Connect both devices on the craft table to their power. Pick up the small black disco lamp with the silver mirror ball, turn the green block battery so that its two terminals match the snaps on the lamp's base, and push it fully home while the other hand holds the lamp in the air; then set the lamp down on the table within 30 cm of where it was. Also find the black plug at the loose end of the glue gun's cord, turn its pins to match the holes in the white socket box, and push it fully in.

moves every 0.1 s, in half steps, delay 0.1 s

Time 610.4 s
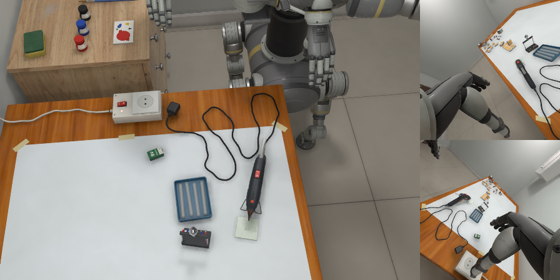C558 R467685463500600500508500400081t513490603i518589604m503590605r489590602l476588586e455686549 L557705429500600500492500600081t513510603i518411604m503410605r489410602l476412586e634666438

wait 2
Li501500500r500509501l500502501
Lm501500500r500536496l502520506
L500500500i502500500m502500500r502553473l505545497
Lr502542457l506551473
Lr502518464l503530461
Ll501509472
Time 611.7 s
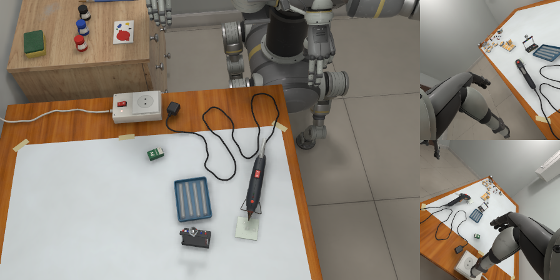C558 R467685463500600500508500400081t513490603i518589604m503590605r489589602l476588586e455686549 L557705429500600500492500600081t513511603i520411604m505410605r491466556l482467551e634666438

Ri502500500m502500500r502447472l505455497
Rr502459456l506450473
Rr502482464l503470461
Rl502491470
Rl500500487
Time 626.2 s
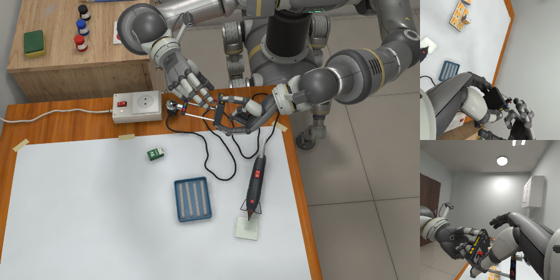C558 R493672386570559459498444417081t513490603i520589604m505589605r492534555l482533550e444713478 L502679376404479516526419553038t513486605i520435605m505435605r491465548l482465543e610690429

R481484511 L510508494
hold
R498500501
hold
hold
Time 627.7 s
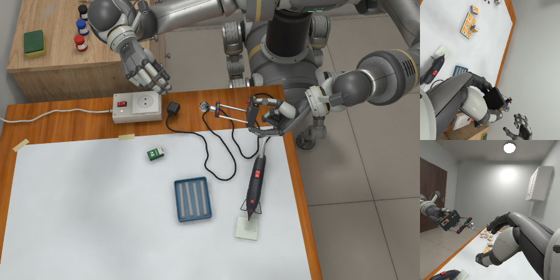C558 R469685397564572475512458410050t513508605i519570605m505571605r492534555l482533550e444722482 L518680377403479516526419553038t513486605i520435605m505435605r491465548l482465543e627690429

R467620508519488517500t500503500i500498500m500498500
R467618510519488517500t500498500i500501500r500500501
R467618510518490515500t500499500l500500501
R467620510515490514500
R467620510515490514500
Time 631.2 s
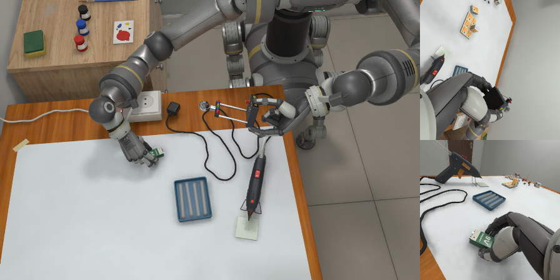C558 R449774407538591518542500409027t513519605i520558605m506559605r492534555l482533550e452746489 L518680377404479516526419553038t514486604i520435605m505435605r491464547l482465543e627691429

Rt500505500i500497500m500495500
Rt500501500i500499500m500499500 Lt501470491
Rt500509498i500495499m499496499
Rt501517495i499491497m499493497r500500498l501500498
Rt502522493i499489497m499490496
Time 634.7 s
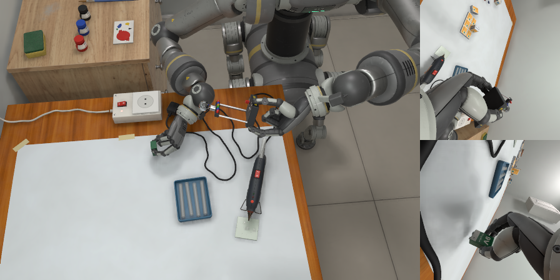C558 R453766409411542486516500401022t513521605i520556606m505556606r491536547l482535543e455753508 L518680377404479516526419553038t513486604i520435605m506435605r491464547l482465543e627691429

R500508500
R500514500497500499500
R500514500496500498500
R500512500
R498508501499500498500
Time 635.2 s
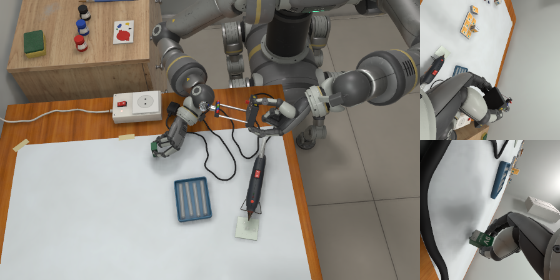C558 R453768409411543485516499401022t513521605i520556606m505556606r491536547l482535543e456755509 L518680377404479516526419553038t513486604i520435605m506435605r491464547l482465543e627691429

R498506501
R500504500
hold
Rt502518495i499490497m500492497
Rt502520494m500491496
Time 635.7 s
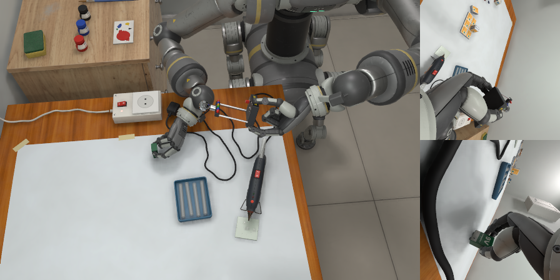C558 R453769409411543485516498401022t512521605i519555606m505556606r491536547l482535543e457755510 L518680377404479516526419553038t513486604i520435605m506435605r491464547l482465543e627691429

Rt502516495i499492497m500492497
Rt501505499i500497499m500498499
Rt500499500i500501500m500501500
hold
Ri500501500m500501500
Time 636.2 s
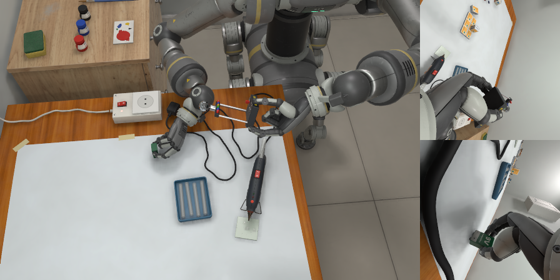C558 R453769409411543485516498401025t512519605i520557606m506557605r491536547l482535543e457755510 L518680377404479516526419553038t513486604i520435605m506435605r491464547l482465543e627691429

Rt500499500i500501500m500501500
Rt500497500i500503500m499503500
Rt501494500i500507500m499506500r500500501l500500501
Rt501492500i500509500m500509500r500497503l500499502
Ri500508500r500498505l501498505
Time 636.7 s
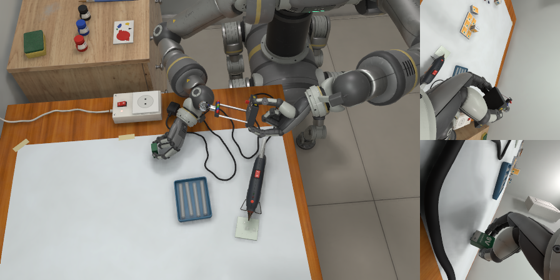C558 R453770409411544485516498401037t512514605i520564606m505564606r492535548l482534544e457755510 L518680377404479516526419553038t513486604i520435605m506435605r491464547l482465543e627691429

Ri500504500r500499503
Rr500500502l500500503
R500500500499500498500r500500502l500500501
R500498500501500490500l500500501
R498496501503498482500r500500502l500500501
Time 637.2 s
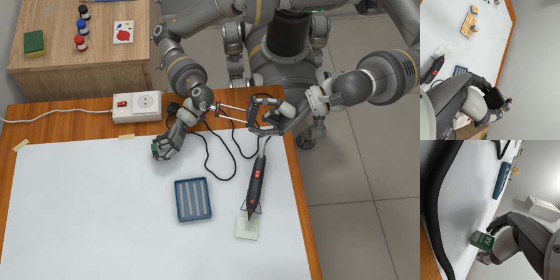C558 R453770409412545485516498401044t513511605i520568606m506567605r492533553l482533548e457755510 L518680377404479516526419553038t513486604i520435605m506435605r491464547l482465543e627691429

R496494500504500475500r500500502l500500501
R495494499506500466500l500500501
R494494497507500457500
R493494500507500452500
R493494500508500451500
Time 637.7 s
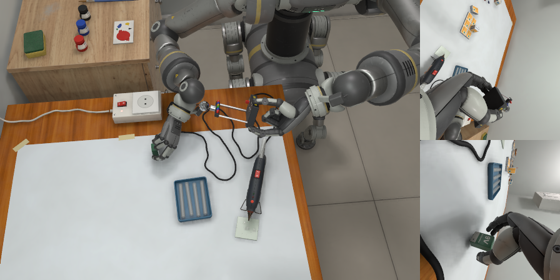C558 R452769409434574488516498401044t513510605i520568606m506567605r492533555l482533549e454752510 L518680377404479516526419553038t513486604i520435605m506435605r491464547l482465543e627691429

R495494499507500449500l501500501
R492496498507500449500
R493498500507500449500
R493496500507500449500
R492498498507500449500
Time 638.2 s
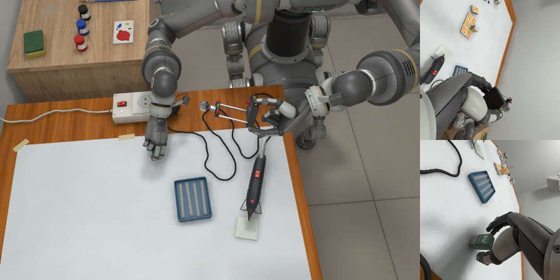C558 R452769409475597494515498401044t513510605i520568606m506567605r492534555l482533550e453750508 L518680377404479516526419553038t513486604i520435605m506435605r491464547l482465543e627691429

R492498498508500451500
R493500500508498451500
R492500498507498449500
R492504498509500448500
R492504498507500449500
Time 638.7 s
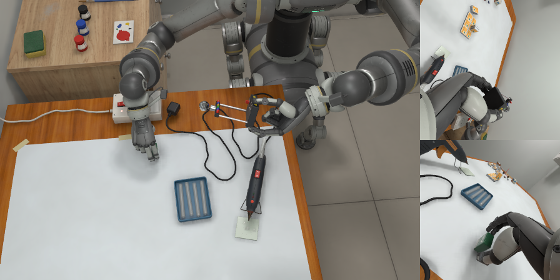C558 R451768408518598501515498401044t513510605i520568606m506567605r492534555l482533550e453750502 L518680377404479516526419553038t513486604i520435605m506435605r491464547l482465543e627691429

R493506500508500451500
R493506500508500451500
R492506498508500451500
R493508500507500449500
R493508500508500451500
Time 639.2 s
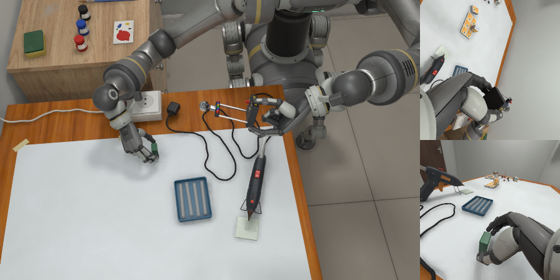C558 R450769408565575509514499401044t513510605i520568606m506567605r492534555l482533550e454752494 L518680377403479516526419553038t513486604i520435605m506435605r491464547l482465543e627691429

R495508499508500458500
R495506499506500466500
R497506499504500475500
R498504501502500483500
hold
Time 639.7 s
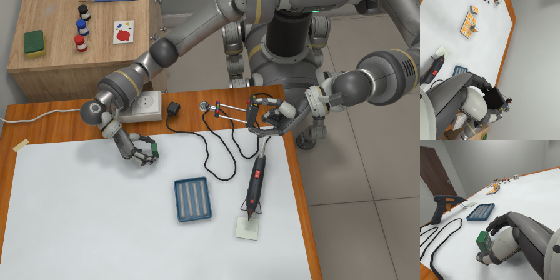C558 R450770408584553512514500401044t513510605i520568606m506567605r492534555l482533550e456752487 L518680377403479516526419553038t513486604i520435605m506435605r491464547l482465543e627691429

hold
hold
R503502501502496499500
R505500501502494499500
R504500500502496499500
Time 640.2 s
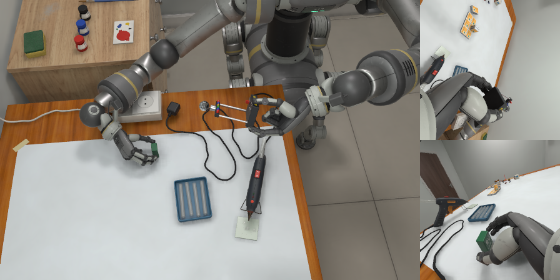C558 R450770409585551514516500401044t513510605i520568606m506567605r492534555l482533550e456752486 L518680377404479516526419553038t513486604i520435605m506435605r491464547l482465543e627691429

hold
hold
hold
Rt500503500i500497500m500497500
Rt500505500i500495500m500495500
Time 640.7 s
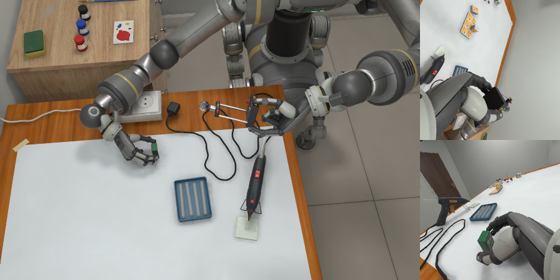C558 R451770409585551515517501401044t513511605i520567606m506567605r492534555l482533550e456752486 L518680377404479516526419553038t513486604i520435605m506435605r491464547l482465543e627691429

Ri500495500m500495500
Rt500505500i500494500m500495500
Rt500505500i500494500m500494500
Rt500505500i500494500m500494500
Rt500505500i500494500m500494500
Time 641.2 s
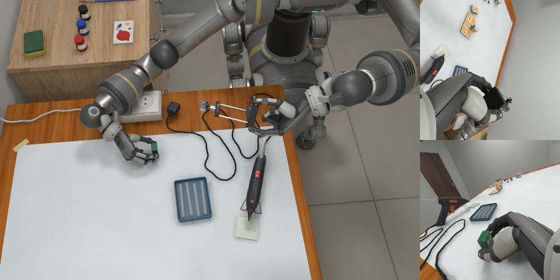C558 R451770409585551515517501401028t513518605i520558606m505559606r492534555l482533550e456752486 L518680377404479516526419553038t513486604i520435605m506435605r491464547l482465543e627691429

Rt500505500i500494500m500494500 Li499515497m498516494
Rt500504499i500497499m500498499
Rt501515496i499493498m499494497r500500499l500500499
Rt502526491i498489496m499490495r500500497l500500498
Rt503529489i498486495m499487494
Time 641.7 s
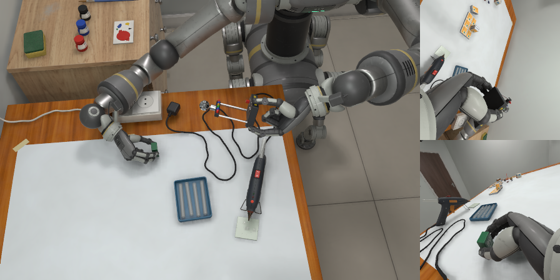C558 R451770409585551515517501401022t513520605i520555606m505555605r492534555l482533550e456752486 L518680377404479516526419553038t514486604i520435605m504435605r491464547l482465543e627691429

Rl501500498
Rt503528489i498484494m500486494r500500498l501500498
Rr500500498
Rr500500498l500500498
Lt501470491m500515495
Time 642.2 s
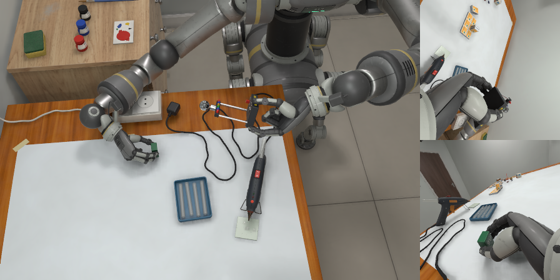C558 R451770409585551515517501401021t513522604i519555605m506555605r492533551l483533547e456752486 L518680377404479516526419553038t514486604i520435605m504435605r491464547l482465543e627691429

R500494500r500500498l500500498 L499502498497498499500
R500478500 L494506494490494503500
R500458500 L489512493482490506500
R504440500502504499500 L482520490475486505500
R512432497506508494500i499485495r500501499l500501499 L480520486472484507500
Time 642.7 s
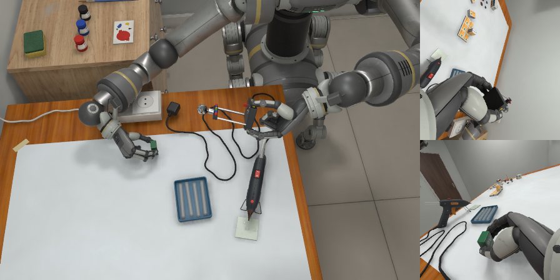C558 R451764408585551515517501401021t513521604i519555605m506555605r492533549l482533544e455750487 L516682375403478513525425562038t513486604i520435605m505435605r491464547l482465543e627691429

R521440497507512489500 L482518490472484507500
R527448496510516485500 L483516491474486506500e489452509
R529452495512518484500 L482514497476486507500
R526454494510516485500r500501499l500501499 L484512500478488506500
R525458495508516486500 L494508497478488506500
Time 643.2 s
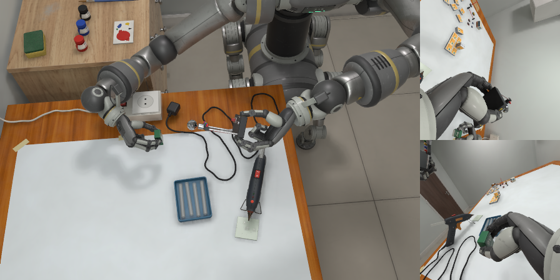C558 R457748407591540507504508400021t513521604i521554605m506555605r492534548l482534544e455752491 L511687373403475506519445581038t512486604i520435605m505435605r491464547l482465543e621674433

R525462495508516486500 L497510490478486506500
R525458495510516485500 L495510491476486507500e454474516
R530446492514522480500t504528489r499501500 L490512499470482508500e457496506
R536432490516528477500 L488516503461478509500e465518495
R537428492518530476500 L487516510459476510500e472532488
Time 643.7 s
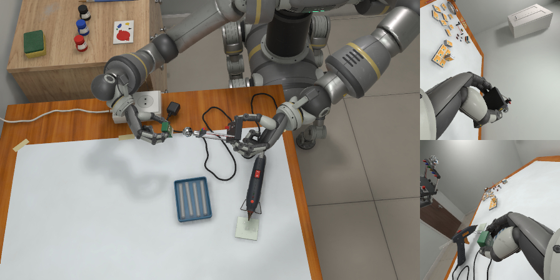C558 R465734404596525493488519403021t513521604i521554605m506555605r492535547l482535543e456754496 L509689372405469499510468594038t512486604i520435605m505435605r491464547l482465543e608668437

R537432492519530473500 L489518513460474512500e478546483
R534432491519530473500 L491512519458476511500e486556480
R532432495519530473500 L491514528458476511500e490568478
R529436495519530473500 L494516529458476511500e488574479
R527442496519530473500 L494518534458476511500e487578482
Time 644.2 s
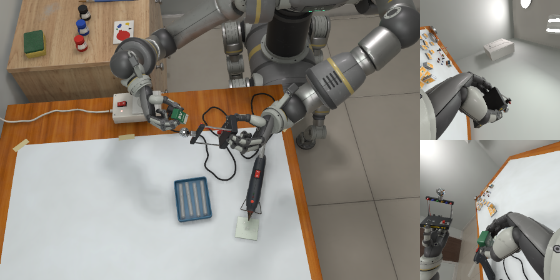C558 R475715402595505468469541414021t513521604i521554605m506555605r491536547l482535543e453751499 L506693377410458492488507599038t512486604i520435605m505435605r491464547l482465543e604683432

R527442498519530473500 L494516541458478511500e485580486
R526442501517530474500 L494518545459478510500e482578492
R526446501517530474500 L495518540464482510500e482568497
R525450499518528476500 L497514534473486509500e484556500
R531464486513520483500 L497512527481488507500e489542502
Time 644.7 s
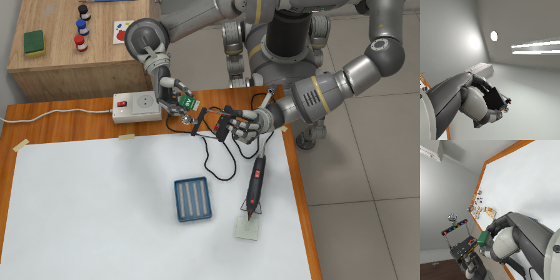C558 R482699401581491442460563433021t513521604i521554605m506555605r491536547l482535543e448742499 L505698388416447492467539586038t512486604i520435605m505435605r491464547l482465543e600702430

R539476475507512489500 L498508520484492505500e490530503
R535488473 L496508514488496503500e494524501
R526494478 L498504508494496501500e498518501
R518498483 L500502504
R512498488 L501498502498500501500
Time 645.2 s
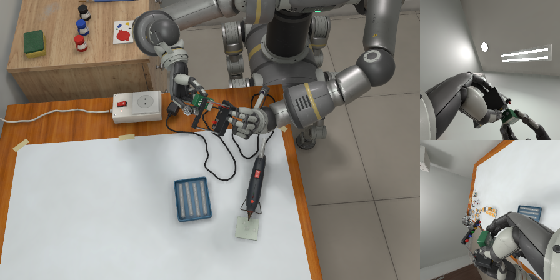C558 R490694395576489436459569440021t513521604i521554605m506555605r491536547l482535543e444731495 L505700392418444492460547579038t512486604i520435605m505435605r491464547l482465543e599708430

R506498494t505529489i497484494
hold
R500500500
hold
hold
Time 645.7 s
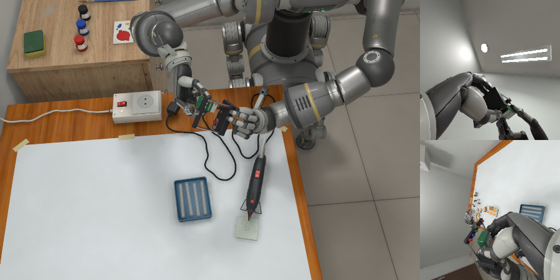C558 R491694394576489436459569440021t514521605i521554605m506555605r491536547l482535543e444730494 L505699392418443493460547579038t512486604i520435605m505435605r491464547l482465543e599708430

R504502500500502500500
R511502498498506501500
R511504496499508503500
R510504497499506503500
R506502499
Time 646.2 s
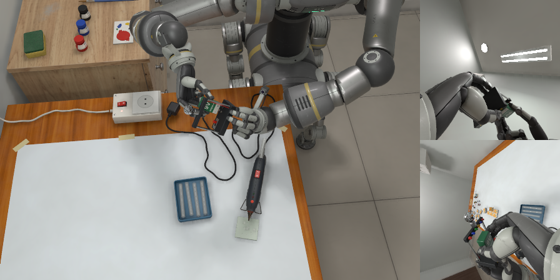C558 R493694393573490433456568441021t514521605i521554605m506555605r491536547l482535543e443729494 L505699392418443493461547579038t512486604i520435605m505435605r491464547l482465543e599708430

R505502501
R505504501
R504504500
R504504500
hold
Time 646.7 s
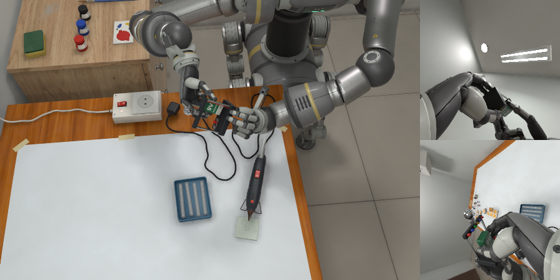C558 R494695393573489432455568441021t515521605i521555605m506554605r491536547l482535543e443729494 L505700392418443493461547579038t512486604i520435605m505435605r491464547l482465543e599708430

R503502501
R503502501t501529489
L498500501
hold
hold
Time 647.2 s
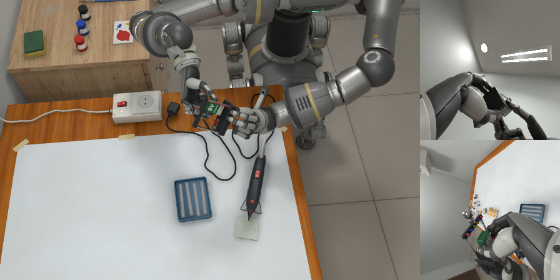C558 R495695393573489432455568441021t515521605i521555605m506554605r491536547l482535543e443729494 L505700392418443493461547579038t512486604i520435605m505435605r491464547l482465543e599708430

hold
R504502500498502501500t502536483i496480492m498483492 Lt503463486i498520496m500519494
R509506499498502504500t503538481i496479491 Lt504462485i498521495m500520493
R514508501496500505500 Lt504461484
R520510502494500506500m499482492
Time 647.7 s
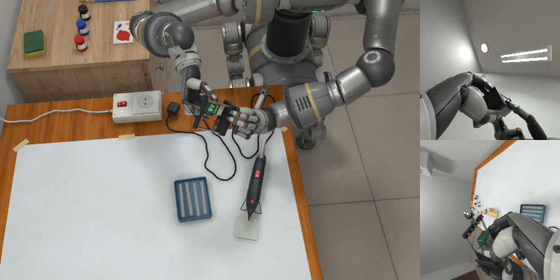C558 R495696393572490432454566441020t516522604i517555605m505554605r491536547l482535543e444730494 L505700392418443493460547579038t512485604i520435606m505435605r491464547l482465543e599708430

R523512503494500506500t500536482i500477491
R525514504494498506500
R527516503496498505500
R526516501496498505500t498537482i493479492m503483491
R524516502496498505500
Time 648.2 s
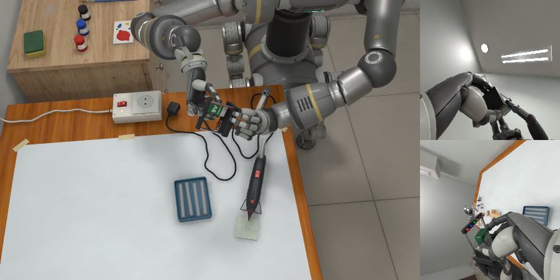C558 R498698393572489431450560438019t521523604i525556606m502553605r491536547l482535543e444731494 L507701391418443493460547579037t512485604i520435605m505435604r491464547l482465543e600709430

R524516502
R522510501501498502500
Rt492533483i497476491
R517506502501496502500
hold
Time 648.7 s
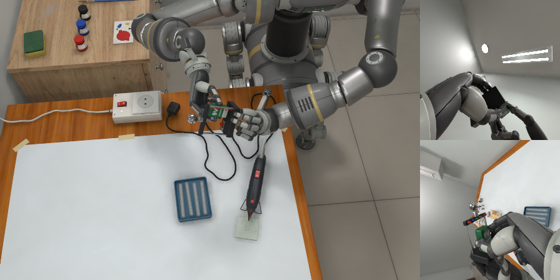C558 R500699393572489431448557437016t529527602i520558606m506553605r491536547l482535543e444732494 L507701391418443492460547579037t514485604i520434606m505435604r491464547l482465543e600709430

hold
hold
R510502501503496498500t489529486i497477491m499484492 Lt502465487i498520495m499518495
R505498501505496497500t489528487i497477492m499485493 Lt502466489i498519496m499517496
R498494501507496496500t489527488i497478492 Lt502468489i499518496m500517496
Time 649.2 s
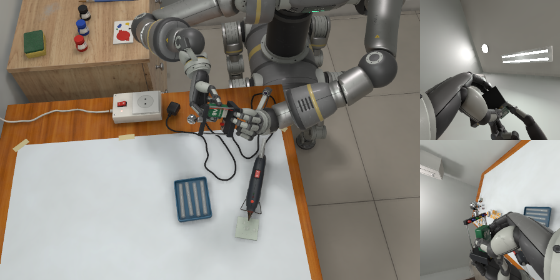C558 R499699393572489431449558437016t529527602i520558606m507553605r491536547l482535543e444732494 L507700391418443492460547579038t514484604i519434606m505435604r491464547l482465543e600708430

R495492499506496494500t489526489i497479493m498486493 Lt501469490
R493490500506498494500t489526489i498480493 Lm500516496
R492490498504498495500i498481494m498486494 Lt501470490i499517496
R492492498503498498500t493527489i498482494m498487494
R495494499503500498500
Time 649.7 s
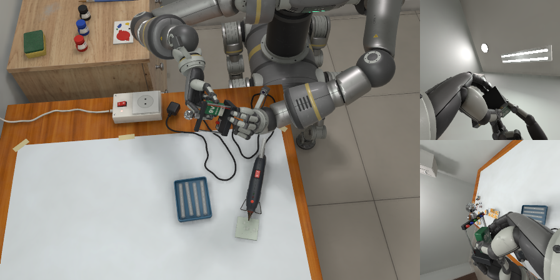C558 R497697393573490432453564439019t523524604i519557606m504554605r491536547l482535543e444731494 L505700392418443493460547579038t514485604i520434605m505435604r491464547l482465543e599708430

Lt502470491
R499496498t497528488i499483495
Lm500515496
Li499516497
Rt499528488
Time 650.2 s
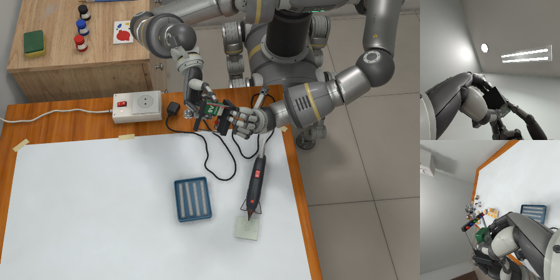C558 R496697393573490432453565440019t523524604i520557606m504554605r491536547l482535543e444730494 L505700392418443493460547579038t514485604i520434605m505435604r491464547l482465543e599708430

R496496498
R495494499
R495494499
R495494499
Rt500528488m501488495
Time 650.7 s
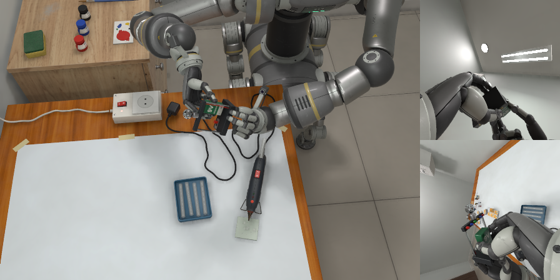C558 R496696393573490432453565440019t524524604i520557606m504553605r491536547l482535543e444730494 L505699392418443493460547579038t514485604i520434605m506435604r491464547l482465543e599708431

hold
Rt501528487
hold
Lt502477494i499512498m499512497
Lt501492499i500504500m500504500
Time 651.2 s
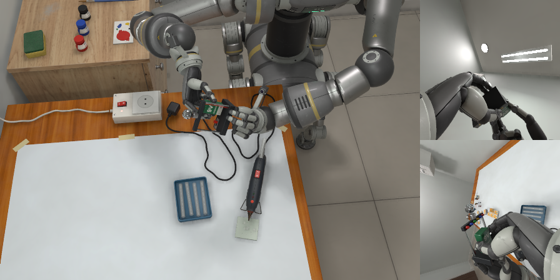C558 R496696393573490432453565440019t525524604i520557606m505554605r491536547l482535543e444730494 L504699392418443493460547579038t514485604i520434605m505435604r491464547l482465543e598708431

Lt500501500i500499500m501500500
Rt501528488i497483494 Lm500499500
Lt499500500
Lt499500500i500500499m500499500
Lt499502500i500498500m500497500
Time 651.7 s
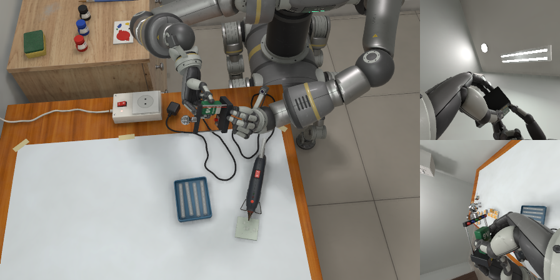C558 R495696393573490432453565440015t531526602i518557606m505551604r491536547l482535543e444730494 L505699392418443493460547579043t514487605i520431606m505433605r491464547l482465543e599708430

Rt493525489i500482494m500492496 Lt499507499i500494500m500494500r500501502l500501502
Lt499510499i499491500m500491500r500501503
Lt499509500i499491500m500491500r500503504l501502505
Rt491524491m499493497 Li500496500m500495500r500501505l500501502
Li500501500m500499500l501502503
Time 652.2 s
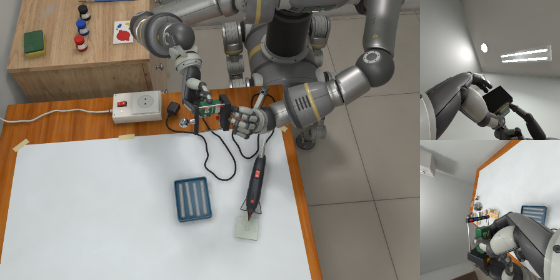C558 R495696393573490432453565440014t533527602i519557606m505550604r491536547l482535543e444730494 L505700392418443493461547579065t513498604i520420605m506422605r491467552l482467547e599708430

Rt490525490 Li500503500m500501500r500499503l501501502
Lt500499500m500502500r500500502l501501502
L503500501t500499500r500500502
L507506500l500500501
R501502497 L517512502e520514495
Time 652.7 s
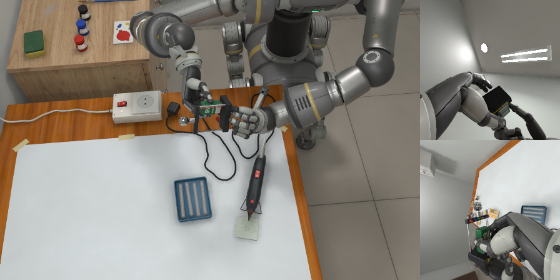C558 R495696393573490432453565440015t531526602i519557606m504550604r491536547l482535543e444730494 L505700392418443493461547579062t513498604i520423605m506423605r492466555l482468549e599709430

R498512485497496506500 L529520502e535528493
R496524470492492514500 L538524501e544534495
R493540453489488520500t490525490 L541528504e547536498
R491548445487486526500 L540526505e546536499
R492544451488488523500 L524518502
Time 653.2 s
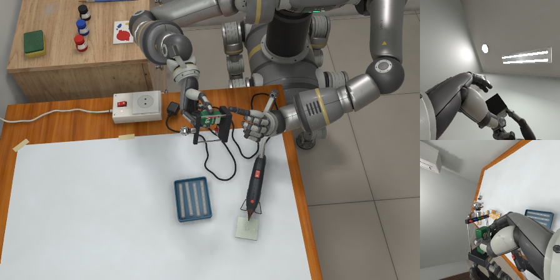C558 R494702385578495438450555433015t530526603i519557606m504550604r491536547l482535543e443726493 L514706393418443493460547579062t513498604i520423605m506423605r492466556l482468550e611717429

R495534464491490517500e492460491 L509506499
R495528471493492516500
R495528471493492516500
R495528468492492514500e498458480
R490534464491492517500e505508474
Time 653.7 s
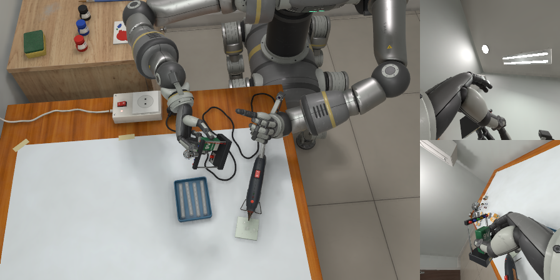C558 R493713375584504446449539423016t529526603i519557606m504551605r491536547l482535543e441714489 L516707393418443493460547579062t513498604i520423605m506423605r492466556l482468550e612718429

R488542456490490522500e518558459
R492556447489486525500
R492560440487484529500
R488570433483482535500t491526489
R486580425481480539500 L500500500
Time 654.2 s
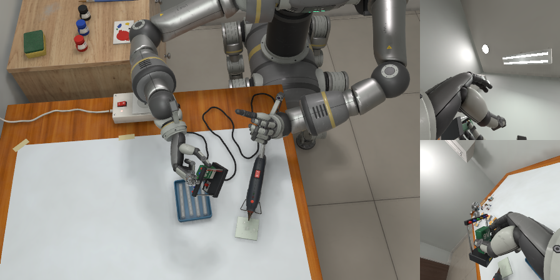C558 R490726362588518455452520414016t529526603i519557606m504551605r491536547l482535543e449733475 L516707393418443493460547579062t513498604i520423605m506423605r492466556l482468550e612718429

R485584423481478539500
R483582427480480537500
R479582429480480537500
R483578438482484533500
R488566451487488526500
